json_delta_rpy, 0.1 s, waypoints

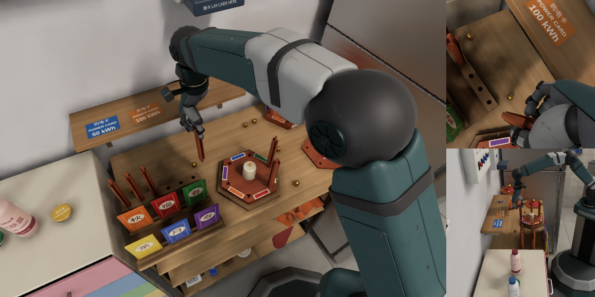R 463 -349 220, -46 37 -80, 63 -50 -59, 5, tips 18 53 118, 23 75 95, 4 71 102. Base. Camera 317 54 730, 13 -58 -80, -98 -20 -1

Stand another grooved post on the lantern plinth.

{"arm": {"position": {"x": -65.5, "y": -45.8, "z": -12.5}, "rotation": {"roll": -0.6, "pitch": 0.2, "yaw": 10.8}, "grip": 0.00, "thumb": {"thumb_x": 1.3, "thumb_y": 14.1, "thumb_z": -8.2}, "index": {"index_x": -0.1, "index_y": -2.0, "index_z": 0.6}, "middle": {"middle_x": 0.1, "middle_y": -2.1, "middle_z": 0.6}}, "base": {"forward": 0.1, "left": 0.0, "turn_left": 0.0}}
